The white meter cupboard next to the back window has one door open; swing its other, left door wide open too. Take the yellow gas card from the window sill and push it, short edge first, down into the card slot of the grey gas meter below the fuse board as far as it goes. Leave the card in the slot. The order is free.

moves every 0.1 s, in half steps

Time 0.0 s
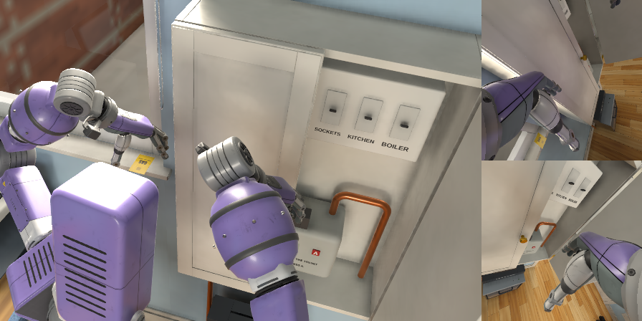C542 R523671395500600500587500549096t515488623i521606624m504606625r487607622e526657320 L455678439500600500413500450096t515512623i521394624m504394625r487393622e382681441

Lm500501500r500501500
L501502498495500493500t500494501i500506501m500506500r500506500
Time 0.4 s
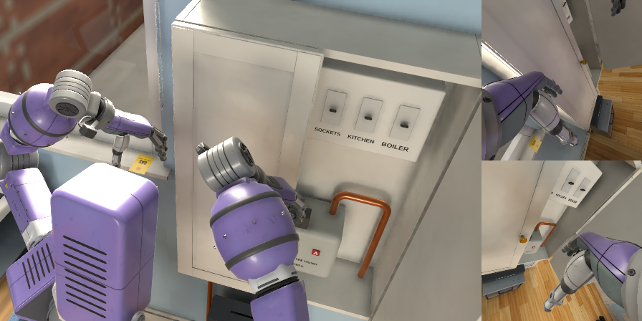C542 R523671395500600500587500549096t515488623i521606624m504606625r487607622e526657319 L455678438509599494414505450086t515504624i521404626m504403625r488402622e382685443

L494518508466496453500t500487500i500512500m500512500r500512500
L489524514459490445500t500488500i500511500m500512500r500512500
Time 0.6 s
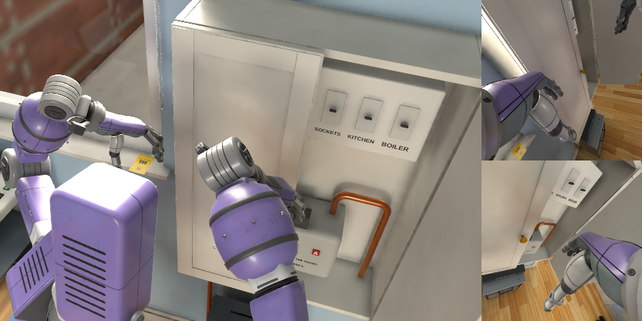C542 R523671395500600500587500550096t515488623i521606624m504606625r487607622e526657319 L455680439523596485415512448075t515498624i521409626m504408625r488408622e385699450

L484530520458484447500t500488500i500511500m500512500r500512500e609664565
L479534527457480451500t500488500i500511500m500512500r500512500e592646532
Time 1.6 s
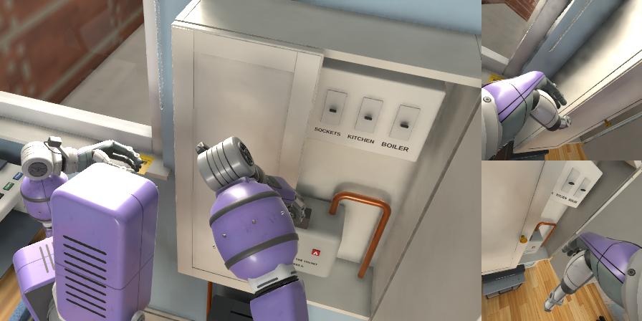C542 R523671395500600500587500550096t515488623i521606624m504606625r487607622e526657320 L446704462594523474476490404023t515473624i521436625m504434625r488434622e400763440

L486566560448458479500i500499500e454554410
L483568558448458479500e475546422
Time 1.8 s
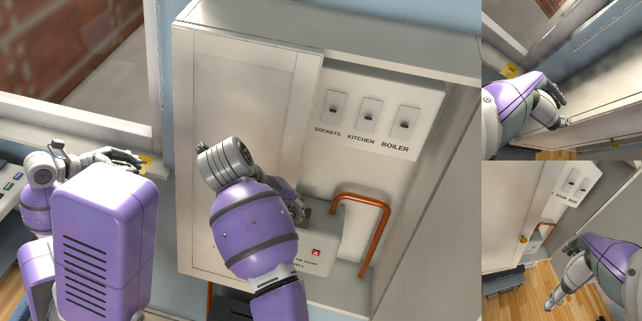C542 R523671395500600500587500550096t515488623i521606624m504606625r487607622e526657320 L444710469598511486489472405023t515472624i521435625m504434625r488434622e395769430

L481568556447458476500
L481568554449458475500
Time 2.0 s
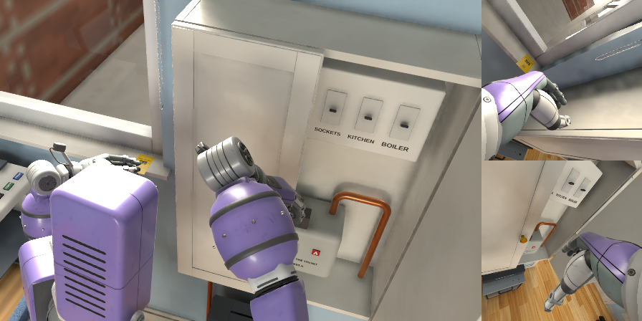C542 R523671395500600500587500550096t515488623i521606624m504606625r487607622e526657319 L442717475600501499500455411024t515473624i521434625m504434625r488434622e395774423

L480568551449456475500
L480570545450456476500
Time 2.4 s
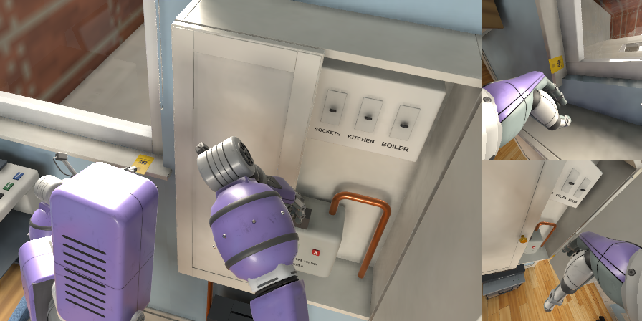C542 R523671395500600500587500550096t515488623i521606624m504606625r487607622e526657319 L438731486594489533514425436024t515473624i521434625m504434625r488434622e399781414

L482570539454452474500
L482568539454452474500
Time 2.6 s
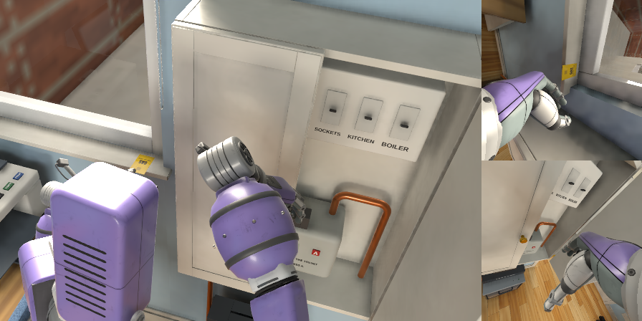C542 R523671395500600500587500550096t515488623i521606624m504606625r487607622e526657319 L436739491585487551516414452024t515473624i521434625m504434625r488434622e403783411

L484568540455450473500
L484566540458448472500e564516499
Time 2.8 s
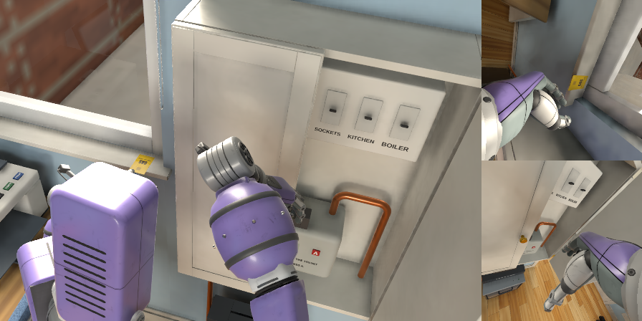C542 R523671395500600500587500550096t515488623i521606624m504606625r487607622e526657319 L433746496573489567514406469024t515473624i521434625m504434625r488434622e407785409

L486566540460448474500e578514505
L490558535466452476500
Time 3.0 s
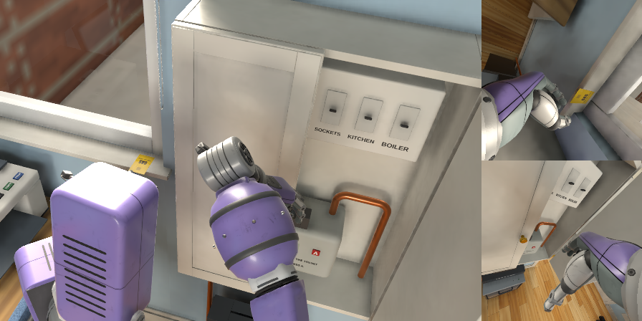C542 R523671395500600500587500550096t515488623i521606624m504606625r487607622e526657319 L432751500562492578510402481024t515473624i521434625m504434625r488434622e415787410

L491550531470458479500
L493538522478468486500
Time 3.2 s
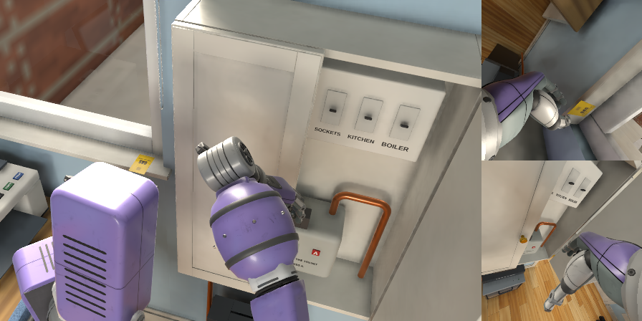C542 R523671395500600500587500550096t515488623i521606624m504606625r487607622e526657319 L430758504547497588503400495024t515473624i521434625m504434625r488434622e421787410

L496526515486478489500
L499514507492488494500
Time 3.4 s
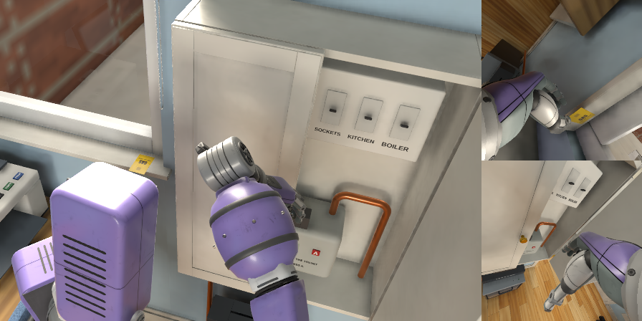C542 R523671395500600500587500550096t515488623i521606624m504606625r487607622e526657319 L430760505541499591501400499024t515473624i521434625m504434625r488434622e424787411

hold
hold
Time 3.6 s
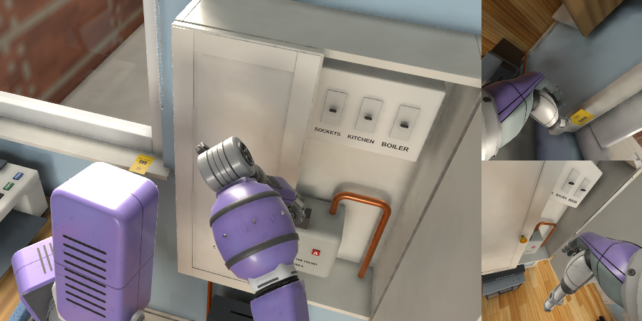C542 R523671395500600500587500550096t515488623i521606624m504606625r487607622e526657319 L430760505540500592500400500024t515473624i521434625m504434625r488434622e425787411

L500500503t500499500i500501500m500501500r500501500
L503502512t500497499i500502499r500502500
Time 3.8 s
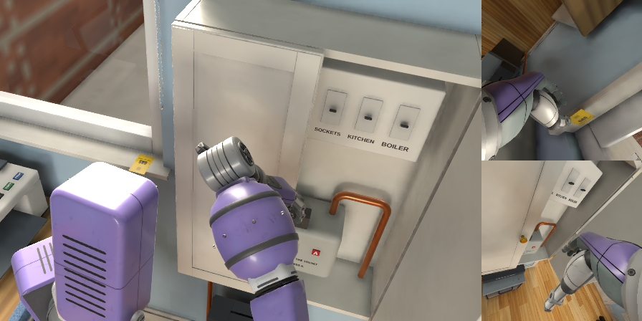C542 R523671395500600500587500550096t515488623i521606624m504606625r487607622e526657319 L430761506540500592500400500023t515472624i521434625m504435625r488434622e425787411

L507502526t501492498i500505499m500502499e519494518
L511502534t500498500i500501500m500501500e535492527
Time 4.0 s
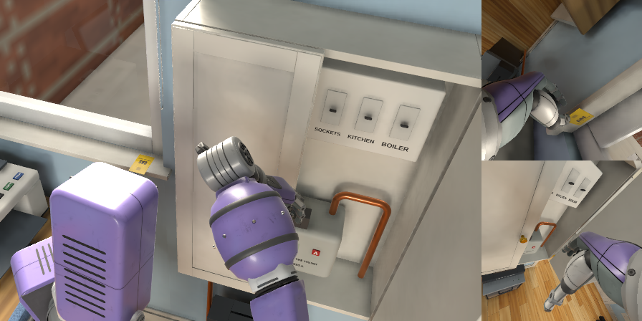C542 R523671395500600500587500550096t515488623i521606624m504606625r487607622e526657319 L431761509540500592500400500016t516468623i521437625m504436625r488435622e426786413

L513504538500498500500t500495499i500503499m500502499e530490526
L512504537t500491498i500505499m500503499e517490524
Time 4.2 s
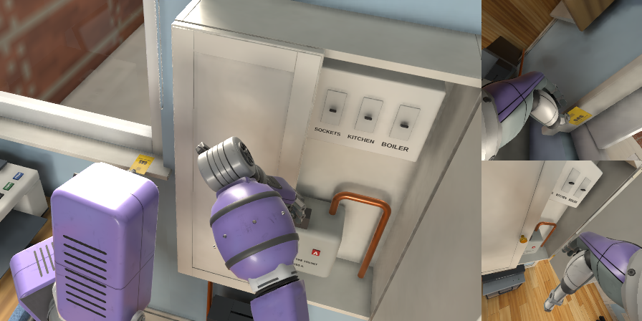C542 R523671395500600500587500550096t515488623i521606624m504606625r487607622e526657320 L432761513539500592500400500014t515467623i521438624m504437625r488435622e430785416

L508500532t499503501i500498501m500500501e521488522
L507500523m500498501e525490520
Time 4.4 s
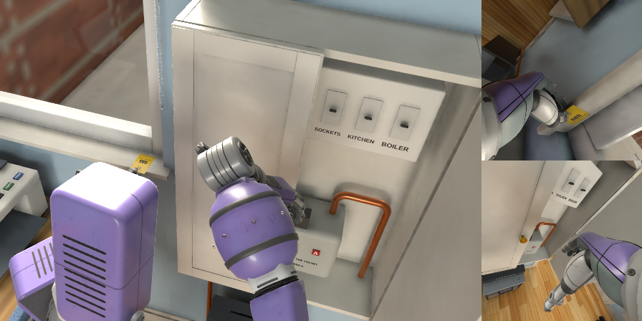C542 R523671395500600500587500550096t515488623i521606624m504606625r487607622e526657319 L433761516539500592500400500013t515466623i521438625m504437625r488436622e431784418

L505500514i500496501m500498501e523492513
L504500508e513496505
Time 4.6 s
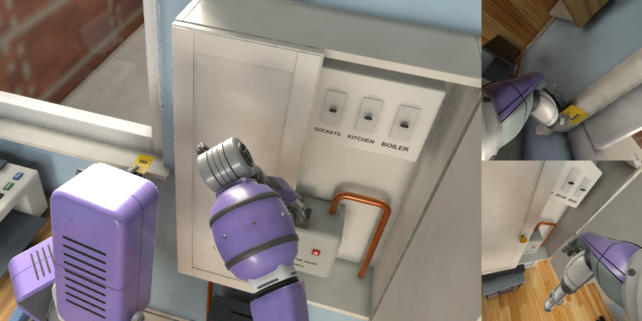C542 R523671394500600500587500550096t515488623i521606624m504606625r487607622e526657320 L433761517539500592500400500018t514470624i521438625m504436625r488436622e434783419

Li500497501e506496505
Li500496501
hold
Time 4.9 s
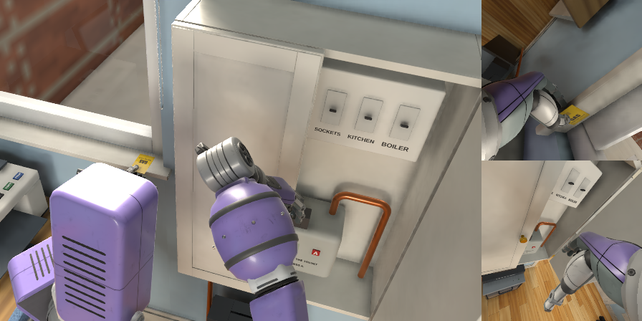C542 R523671395500600500587500550096t515488623i521606624m504606625r487607622e526657320 L433761517539501592500400501018t514471625i521439624m504436626r488436622e435783419

Lt501496500i501499501m500503500r500503500
L502498504t501494500i500501501m500505500r500505500
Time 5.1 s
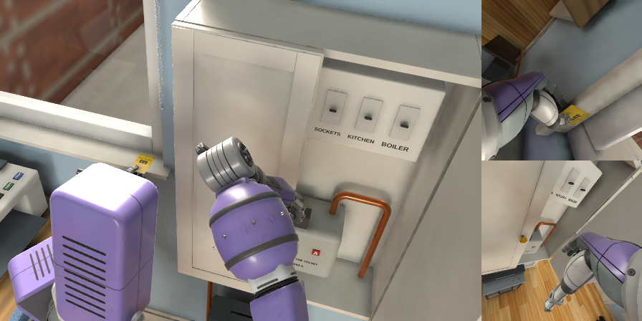C542 R523671395500600500587500550096t515488623i521606624m504606625r487607622e526657320 L433761517539501592500400501016t515469625i521439625m504437626r488437622e435783419

L502498501t500494500i500502501m500506500r500505500
Lt500495500i500503501m500506500r500505500
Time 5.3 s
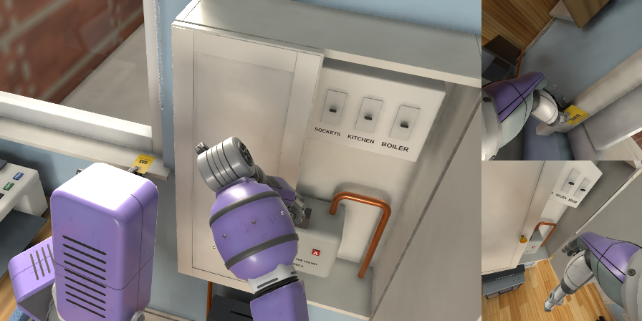C542 R523671395500600500587500550096t515488623i521606624m504606625r487607622e526657320 L433761516539501592500400501011t515466625i521439625m504440626r488440622e435783419

Lt500495500i500505500m500506500r500505500
Lt500495500i500506500m500506500r500505500
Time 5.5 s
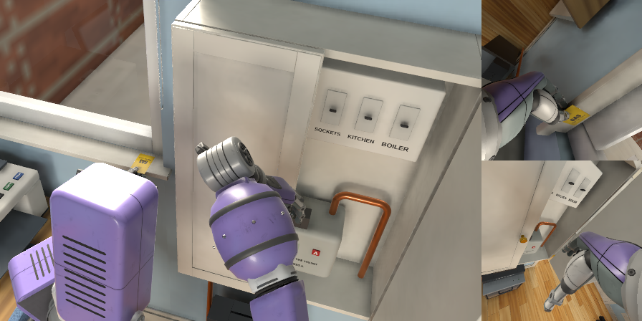C542 R523671395500600500587500550096t515488623i521606624m504606625r487607622e526657320 L433761516539501592500400501004t515462625i521441626m504445626r488444622e435783419

L502498504t500494500i500507500m500506500r500505500
Li500507499r500505500
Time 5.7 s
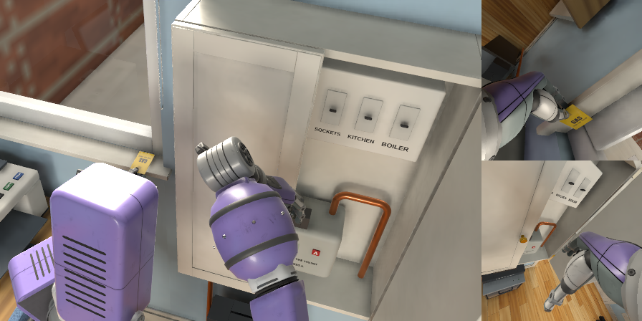C542 R523671395500600500587500550096t515488623i521606624m504606625r487607622e526657320 L433761516539501592500400501001t515461625i521442627m504447626r488446622e435783419

L502498504t501491497i500507497m500503498r500506500
Lt503477489i499512494m500507495
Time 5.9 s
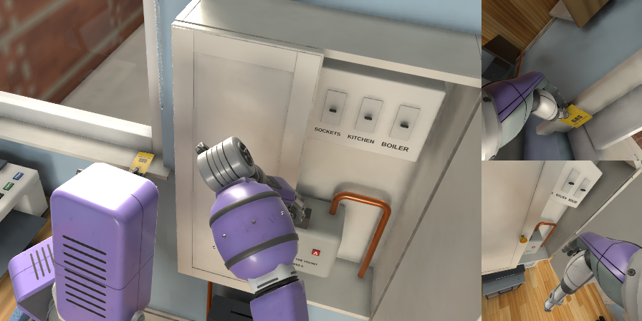C542 R523671395500600500587500550096t515488623i521606624m504606625r487607622e526657320 L433761516539500592500400500000t515460625i521447625m504447626r487450622e435783419

Lt505465481i499516492m501512493
Lt505462478i499518491m501513492
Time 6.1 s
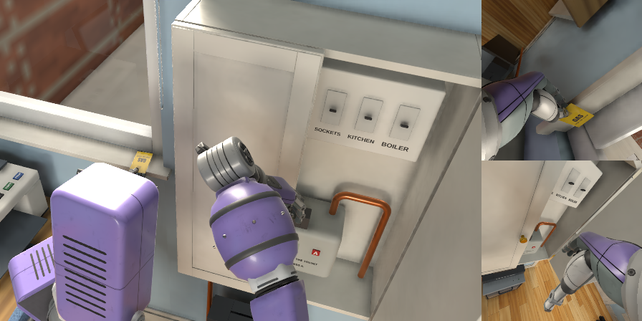C542 R523671395500600500587500550096t515488623i521606624m504606625r487607622e526657320 L433761516539500592500400500000t516458624i522448625m504447626r487451622e435783419

hold
Lt505464479m502513492
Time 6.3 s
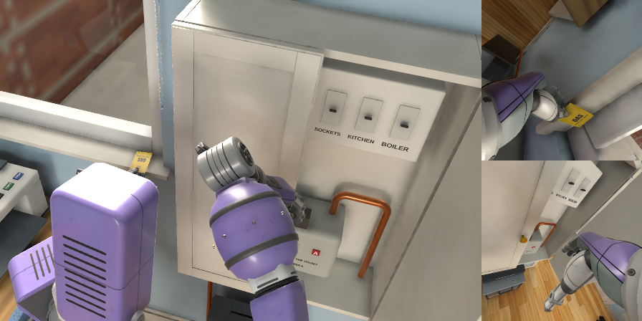C542 R523671395500600500587500550096t515488623i521606624m504606625r487607622e526657320 L433761517539500592500400500000t515458624i520448625m501448625r487451622e435783419

hold
Rt500502501i500498501m500497500r500497500 L501500498500502500500
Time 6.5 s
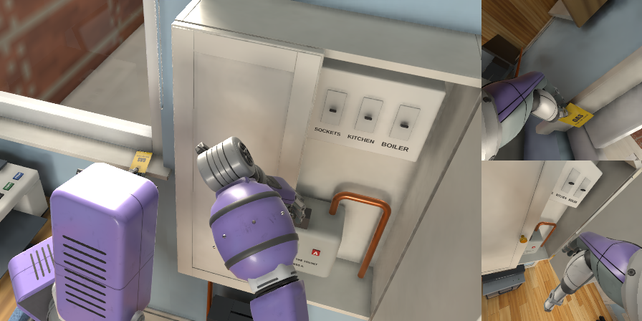C542 R523671395500600500587500550096t515488623i521606624m504606625r487607622e526657320 L433761517539500592500400500000t515457624i520447625m503447625r487451622e435783419

R501498506503498505500t500508501i500492501m500492500r500492500 L497482485503504500500r501506497
R500496510507498511500t500511501i500489501m500488500r500488500 L493458467507508501500
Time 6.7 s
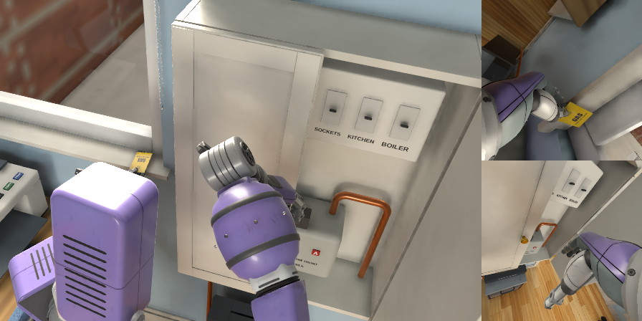C542 R523671396498600502586501550091t515493624i521599626m504601625r488601622e526657320 L433759515541499591500400498000t516457624i520446625m503448625r488454621e434783419

R499494512509496515500t500512500i500487500m500488500r500488500 L491424450517518501500
R496492515510496516500t500512500i500489500m500488500r500488500 L493402438526530503500t504466480i500521490r500499500
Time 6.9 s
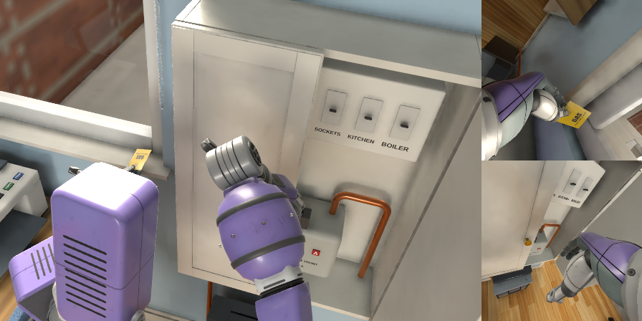C542 R522670397492600505586504552075t515501624i521591625m504593625r488593622e527658320 L432749509547492588500400491000t516456623i519446625m503449625r488456620e433783420

R492490519514496518500t500513500i500489500m500488500r500488500 L498392438535540504500
R489488524516494522500t500514500i500488500m500488500r500488500 L501388440542544505500e445486525
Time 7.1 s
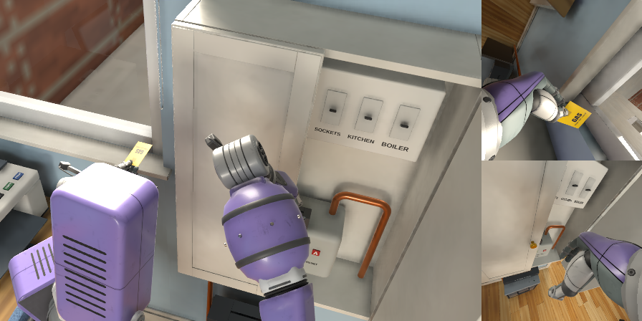C542 R521669400485598510584508553060t515509624i521584626m504585625r488585622e528659320 L433738502560482578500402478000t516456623i520446625m503449625r488455620e430782422

R485484526518494522500t500512500i500489500m500488500r500488500 L503386444545544505500e407486518
R478480528520494520500t500510500i500489500m500488500r500489500 L504386442545544505500e380480513
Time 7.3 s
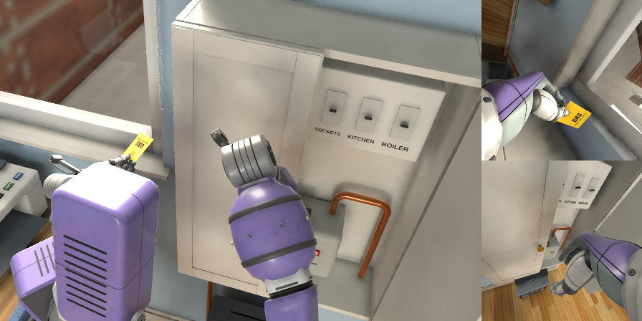C542 R519667403477596516582511556045t515517624i521577626m504577625r488577622e529660321 L433726495571473565497407464000t516456623i520446625m503449625r488455620e421781424

R472476532521494519500t500503500i500498500m500499500r500494500 L506384441545544505500e383470513
R470474532522494520500t501515497i500491498m500496499r500496500 L505386438545542505500e417462524
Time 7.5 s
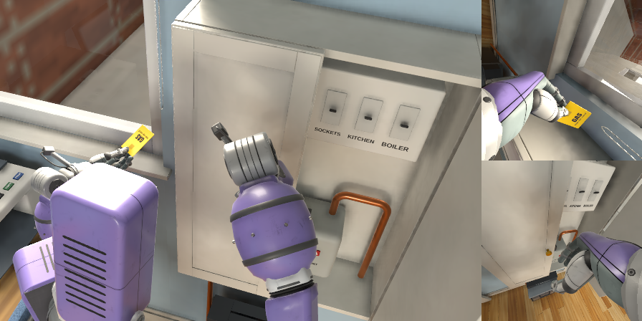C542 R516664406470593522580512558040t515520624i521574625m504575625r488573622e529661322 L434714488581466548492413451000t516456623i520446625m503449625r488455620e409778426

R470474532522494520500t500501500i500497500m500497500 L506390434546538506500e435458528
R471476533521494522500t500505499i500495499m500496499 L508392428546536506500e452454536
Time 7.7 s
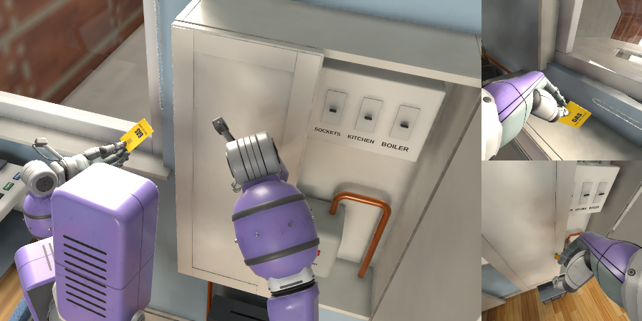C542 R512662410463588529578513561030t515525623i521570625m504572625r488572622e529662323 L435702480587461531487422438000t516456623i520446625m503449625r488455620e402773429

R468474531522494520500t501515496i500490498m500493498 L509396423545534507500e471448546
R467474532522496520500t500498501i500502501m500500501 L512398420545534510500
